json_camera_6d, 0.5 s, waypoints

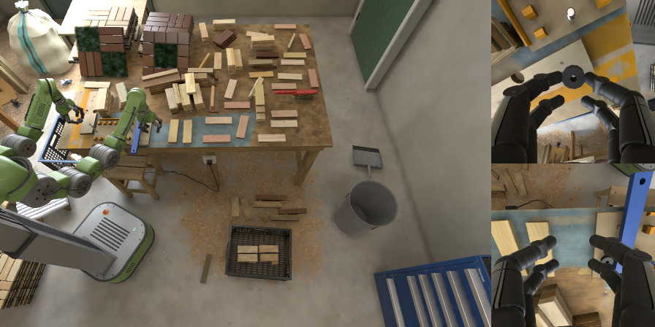R -511 -193 1449, -2 45 89, -100 1 -3, 42, tips 18 -29 147, 18 29 146, -18 28 146, -18 -29 147. L -959 -255 1496, -1 45 89, -41 81 -42, 25, tips 19 20 146, 18 -20 147, -18 -20 147, -18 19 146. Base. Camera 2091, 2 -45 -89
{"right": {"position": [-0.511, -0.193, 1.449], "rotation": [0.023, 0.893, -0.450, -1.000, 0.012, -0.026], "gripper": 0.042, "thumb": [0.018, -0.029, 0.147], "index": [0.018, 0.029, 0.146], "middle": [-0.018, 0.028, 0.146], "ring": [-0.018, -0.029, 0.147]}, "left": {"position": [-0.959, -0.255, 1.496], "rotation": [0.912, 0.371, -0.177, -0.411, 0.811, -0.416], "gripper": 0.025, "thumb": [0.019, 0.020, 0.146], "index": [0.018, -0.020, 0.147], "middle": [-0.018, -0.020, 0.147], "ring": [-0.018, 0.019, 0.146]}, "base": [0.000, 0.000, 0.000]}

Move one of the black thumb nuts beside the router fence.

{"right": {"position": [-0.511, -0.193, 1.449], "rotation": [0.023, 0.892, -0.451, -1.000, 0.013, -0.026], "gripper": 0.042, "thumb": [0.018, -0.028, 0.146], "index": [0.018, 0.029, 0.146], "middle": [-0.018, 0.029, 0.146], "ring": [-0.018, -0.029, 0.147]}, "left": {"position": [-0.963, -0.225, 1.555], "rotation": [0.912, 0.373, -0.173, -0.411, 0.811, -0.416], "gripper": 0.010, "thumb": [0.019, 0.018, 0.146], "index": [0.018, -0.017, 0.146], "middle": [-0.018, -0.019, 0.147], "ring": [-0.018, 0.020, 0.146]}, "base": [0.000, 0.000, 0.000]}
